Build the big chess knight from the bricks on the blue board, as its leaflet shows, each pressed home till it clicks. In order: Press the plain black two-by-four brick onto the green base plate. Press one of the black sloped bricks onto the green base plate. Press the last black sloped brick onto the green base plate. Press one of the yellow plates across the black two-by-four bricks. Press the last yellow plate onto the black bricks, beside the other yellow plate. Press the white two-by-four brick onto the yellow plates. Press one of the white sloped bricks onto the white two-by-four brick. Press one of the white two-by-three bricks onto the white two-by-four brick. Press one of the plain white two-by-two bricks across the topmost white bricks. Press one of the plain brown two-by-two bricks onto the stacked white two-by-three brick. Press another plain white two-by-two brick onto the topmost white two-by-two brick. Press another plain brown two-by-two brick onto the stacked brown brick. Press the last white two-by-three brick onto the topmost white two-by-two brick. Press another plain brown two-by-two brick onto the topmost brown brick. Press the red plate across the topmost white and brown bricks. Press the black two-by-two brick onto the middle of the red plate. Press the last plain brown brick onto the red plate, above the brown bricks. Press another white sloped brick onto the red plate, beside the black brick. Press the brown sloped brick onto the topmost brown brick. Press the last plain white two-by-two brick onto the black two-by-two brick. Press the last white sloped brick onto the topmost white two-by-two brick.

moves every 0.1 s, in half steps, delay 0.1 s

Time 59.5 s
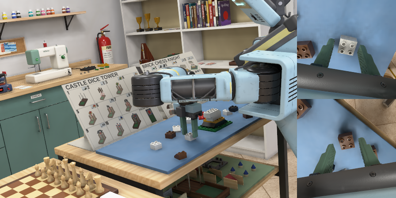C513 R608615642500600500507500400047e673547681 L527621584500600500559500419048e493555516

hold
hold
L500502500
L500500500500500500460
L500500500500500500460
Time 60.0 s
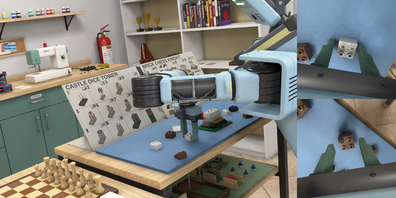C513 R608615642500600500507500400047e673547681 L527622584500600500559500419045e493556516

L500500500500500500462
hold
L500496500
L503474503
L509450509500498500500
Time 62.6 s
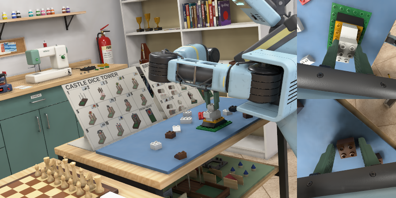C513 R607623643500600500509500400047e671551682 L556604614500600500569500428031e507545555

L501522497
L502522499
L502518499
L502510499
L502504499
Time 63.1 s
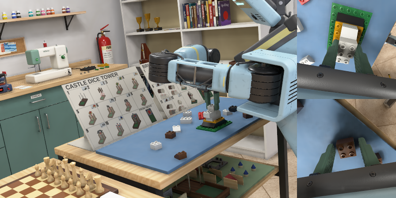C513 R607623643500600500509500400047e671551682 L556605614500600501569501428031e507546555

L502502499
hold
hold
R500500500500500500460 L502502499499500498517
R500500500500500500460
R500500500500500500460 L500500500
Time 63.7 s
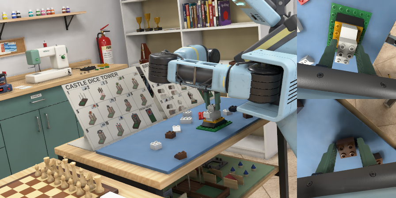C513 R607623643500600500509500400035e671551682 L556605614500600500569500428045e507546555

R500500500500500500469
hold
hold
R497488497e498500501 L497486497e500484496
R490466493500496500500 L490462493
R470446481500488500500e463460497 L465460476500502500500
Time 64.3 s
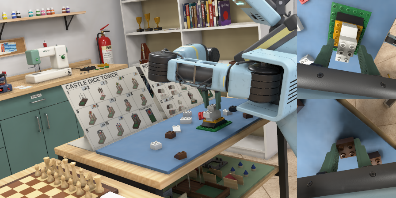C513 R607621642500600500509500400031e671551682 L556602614500600500569500428048e507545554

R440434463500478500500e422448493 L427484449500506500500
R414430450501470497500e397448489 L397504432500508500500
R405436444499466498500e388456480 L391514426500508500500
R407442443500466500500e394464473 L395522426498506501500
R407444443500468500500e397468465 L397522430498506501500
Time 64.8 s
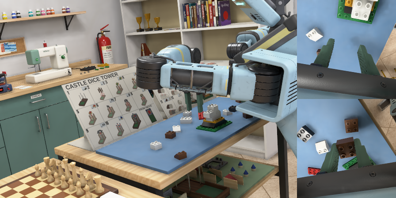C513 R587604631501600500534500406031e650539679 L533601598500600500565500424048e497545533

R404450442500468500500e397472456 L396526428500508500500
R401458441500468500500e401480450 L394528429500508500500
R399472440500468500500e402488443 L397530430498506501500
R396490439499468503500 L399532431498506501500
R414514449499472503500 L414532440501506502500
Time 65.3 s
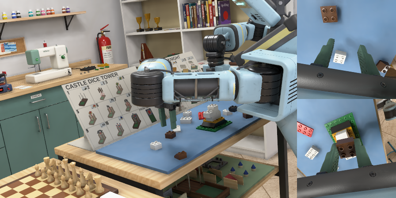C513 R560593614501600500561500420031e622532665 L505608579501600500560499420048e493551505

R447542469500480500500 L439528457501504502500
R475554489501488502500 L466518478
R493548499 L489506494
R501532502
L500500500
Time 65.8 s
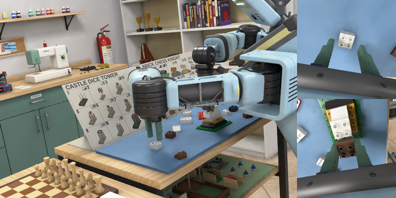C513 R550603608500600500571500429031e609539658 L493613571500600500558500418048e494556494

R500502500
hold
hold
hold
R501506502 L501520502500502500500e499502503
R502510504500502500500 L500540504e499504507
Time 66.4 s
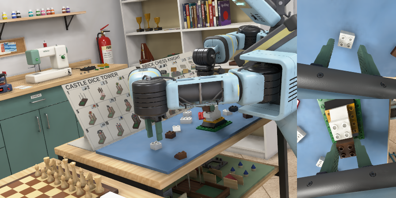C513 R550604608500600500571500429031e609540658 L493614571500600500558500418048e494556494

R503506507 L499542503500502500500e499510507
R504504509 L498532501
R500504504 L500520500
R496502502
R497502497
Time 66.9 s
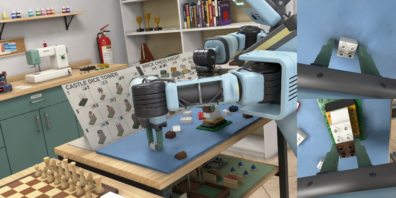C513 R551605609500600500570500429031e609541659 L493622571500600500557500418048e494558495

R500504496 L500500500
R500514496
R499524498
R500522500
R500518500
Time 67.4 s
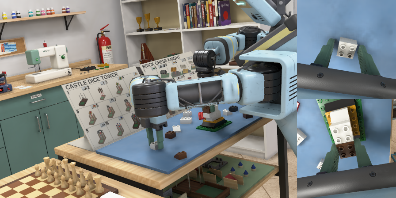C513 R550606609500600500570501428031e609541658 L493622571500600500557500418048e494558495

R500512500
R499504498
R499502498
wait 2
R500502500500500500517 L500500500500500500460
L500500500500500500460
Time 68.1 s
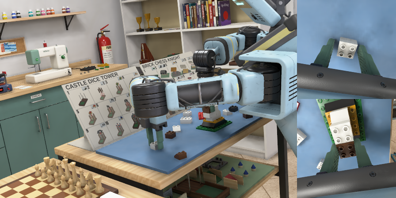C513 R550606609500600500570500428031e609541659 L493622571500600500557500418048e494558495

L500500500500500500460
L500500500500500500469
hold
hold
R502486499 L503490501
R503462501 L506468504
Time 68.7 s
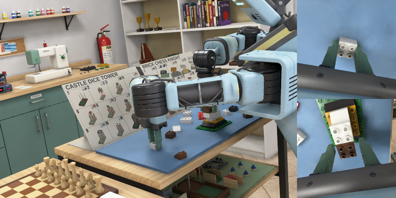C513 R550606609500600500570500428048e609541659 L493622571500600500557500418031e494558495

R525454517500502500500 L525450517500498500500
R564466541500506500500e563476542 L556444538500496500500
R593486561500510500500e592480560 L579448555500494500500
R603500568499510498500 L589452561500492500500
R601508569499510498500 L590458560499492498500e500472583
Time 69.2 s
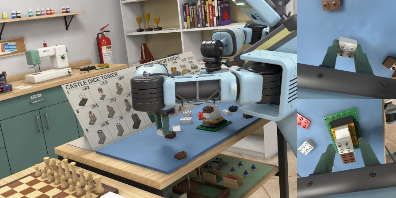C513 R562598617499600501567501426048e621536666 L504610579500600501559501419031e493553502

R599512565499510498500 L589464561499494498500e508466586
R601516565499512498500 L591468562500494500500
R602518566500512500500e624522532 L594470563500494500500
R600518567500510500500e628522522 L594470563500494500500
R599522565499510498500e629526510 L594474563502494499500
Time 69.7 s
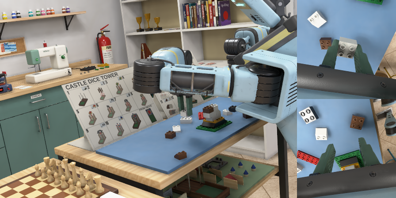C513 R590601636499600500559501419048e653540679 L529600596499600500564500423031e495545527

R599526565501510497500e631530499 L593482561501494497500
R596526564502510499500 L591486562499492498500
R594528563500510500500 L576496552500494500500
R593532561499510498500 L550512533
R577534549499508498500 L524516515
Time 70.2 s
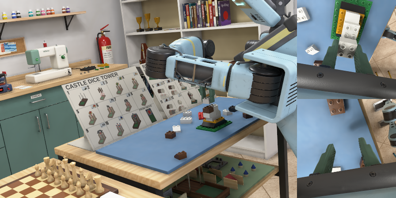C513 R617608654499600500551500414048e690549678 L553596612500600499569500428031e506540551

R551530532 L507508506
R528522518502502499500
R510510509
hold
hold
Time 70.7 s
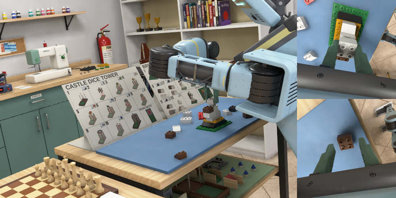C513 R629614662500600500548500412048e706556672 L556598614500600500569500428031e508541555

R494520501500498500500 L499506498
R492538501 L499512498
R494540501500498500500 L501510502
R498530501 L502504505
R500516500 L500504504
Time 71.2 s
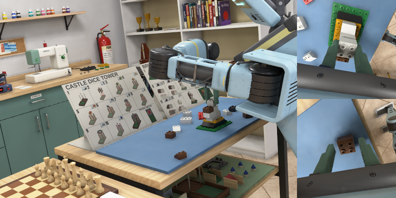C513 R628621662500600500549500413048e704557673 L556599614500600500569500428031e507542555

R500506500 L496502502
L497502497
L499504494
L498514496
L499524498
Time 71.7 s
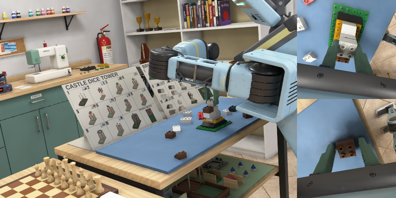C513 R628623662500600500549500413048e704558673 L556599615500600500569500428031e507542554

L500522500
hold
L499512498
R499500503 L499504498
L499502498
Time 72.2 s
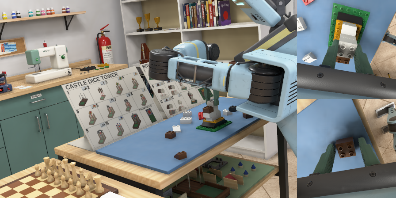C513 R628623662500600500549500413048e704558673 L556600615500600500569500428031e507543555

hold
hold
R500500500500500500460 L500502500500500500517
R500500500500500500460
R500500500500500500462
hold
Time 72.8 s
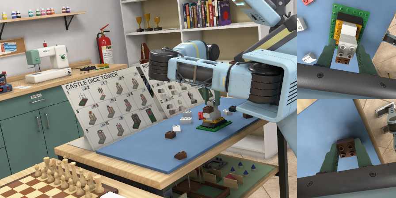C513 R628623662500600500549500413031e704558673 L556600615500600500569500428048e507543555

R497488497 L497484499
R490468491e489482505 L494458501500504500500e504472494
R469448479500496500500 L468454501500520500500
R438436460500492500500 L429478503500544500500
R416432443499492498500 L401506505498560501500
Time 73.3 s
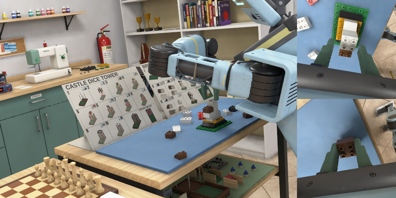C513 R625616660499600500550501413031e700554675 L553593615500600500564500423048e507540553

R407434439499492498500e377444528 L396524507500566500500
R407438439500490500500e376440516 L399534505500568500500
R408440436500490500500e377444504 L403536504500566500500
R407444434498492501500e379450493 L404540506501566502500
R404448436499492503500 L404544506501568502500
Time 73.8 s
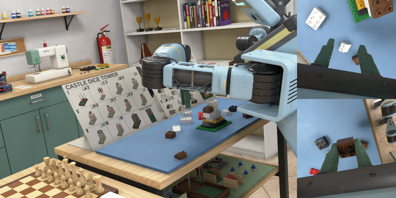C513 R601598643501600501557500418031e668540680 L526599616501600500509500400048e500548543

R401452435499490503500 L417544504501558502500
R400456433500490500500 L438538503501538502500
R399462431500490500500e387468454 L463528501501520502500
R399470431500490500500e392474445 L486512502
R397486432501490502500e394486438 L498502501500502500500
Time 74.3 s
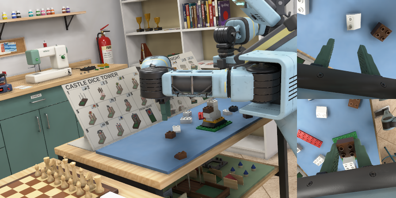C513 R574586625501600500564500423031e635530671 L507610617500600500466500406048e498555540

R397510432499490503500e400502437
R417538445499492503500
R449560468501494502500
R477564488
R495552498 L501500502
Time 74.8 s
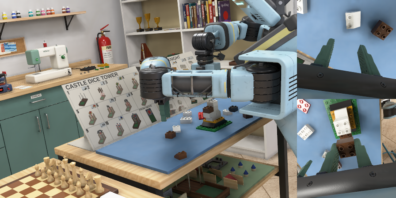C513 R551591609501600500570500429031e611531657 L507610617500600500465500406048e498555540

R501534502
hold
hold
hold
hold
R501506502
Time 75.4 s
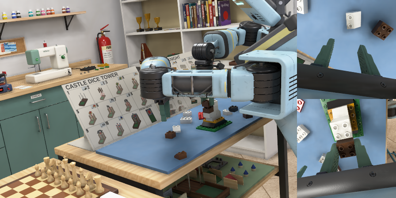C513 R550598608500600500570500429031e609535657 L507610617500600500465500406048e498555540

R501510502
R504508505
R503504507
R501504506
R496502502
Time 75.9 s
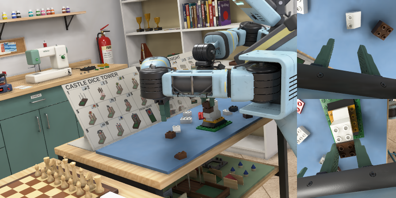C513 R551600609500600500570500429031e610536658 L507610617500600500465500406048e498555540

R497502497
R499504494500500500500
R501514497
R500524500
R500522500
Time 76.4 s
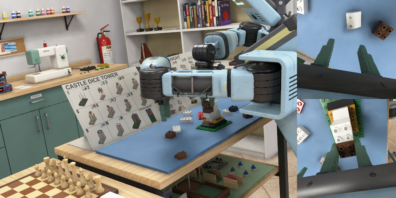C513 R550600609500600501570501429031e610536658 L507610617500600500465500406048e498555540

hold
R500512500
R500504500
R500502500
hold
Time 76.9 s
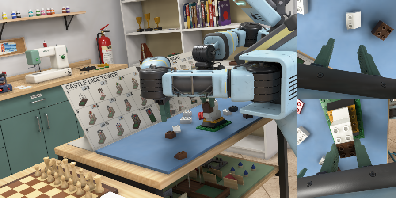C513 R550601609500600500570500429031e610537658 L507610617500600500465500406048e498555540

hold
hold
R499502498499500498517
hold
R500502500500500500500
hold
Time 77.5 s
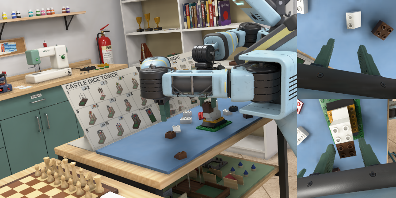C513 R550601609500600500570500429048e609537658 L507610617500600500465500406048e498555540

R500484500 L508500508
R502458499 L523500523e511494524
R525452511500510500500 L542500540e520496546
R566466530500524500500 L561502558e531496560
R598492544500534500500 L569506568
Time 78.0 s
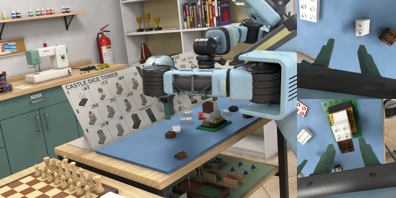C513 R554593611500600500566500425048e612533659 L513610623500600500465500406048e501554546

R606520547498536501500e593496557 L570508569
R605542545500536500500e593508553 L558514555
R603552544500536500500e593516546 L536514537
R597558540499536498500e591522543 L517510519
R592564540499536498500
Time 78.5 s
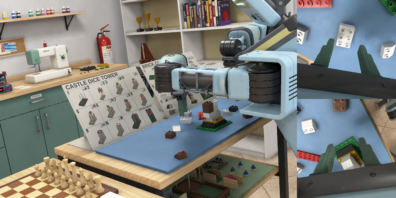C513 R583602624499600500537501407048e637533673 L527613638500600500465500406048e511556562

R574560533500528500500 L501502502
R548550520500516500500
R524532509499508498500
R508514503
hold
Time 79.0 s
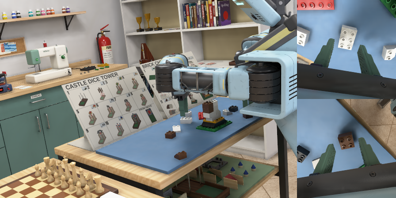C513 R597614630500600500519499402048e653541680 L528613638500600500465500406048e511556563

hold
L500520500
L498540501
L498544501
L498532501
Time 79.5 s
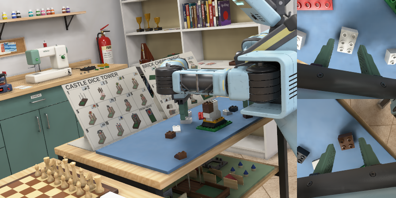C513 R597614630500600500519500402048e653541680 L528619638500600500465500406048e512559563

L500518500
hold
hold
L500500500500500500460
L500500500500500500460
L500500500500500500460
